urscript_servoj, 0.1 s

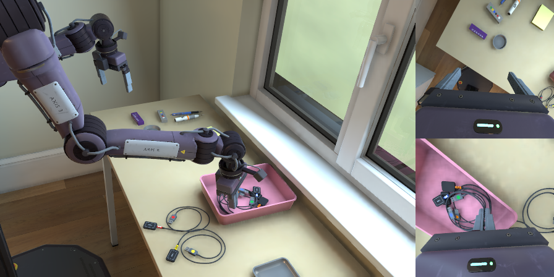R joints 16 5 18 68 3 -76 38, 538 -387 45, 13 -5 -99, -86 -51 -9, 2. L joints -8 7 -17 125 9 -106 35, 400 151 215, 15 -1 -99, 42 -90 8, 110. Torso joints 868. Base. Camera -10 -1004 822, 48 68 -56, 84 -54 7
servoj([0.2783, 0.0857, 0.3198, 1.1862, 0.0520, -1.3296, 0.6550]) # right
rq_move(251) # right
servoj([-0.1465, 0.1307, -0.3011, 2.1762, 0.1595, -1.8467, 0.6144]) # left
rq_move(0) # left
set_torso([0.868])
set_base([0.000, 0.000, 0.0000])

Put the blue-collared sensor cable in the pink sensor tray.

servoj([0.2857, 0.0869, 0.3346, 1.1373, 0.0449, -1.3019, 0.6482]) # right
rq_move(181) # right
servoj([-0.1474, 0.1311, -0.3013, 2.1773, 0.1595, -1.8466, 0.6147]) # left
set_base([0.000, 0.000, 0.0003])
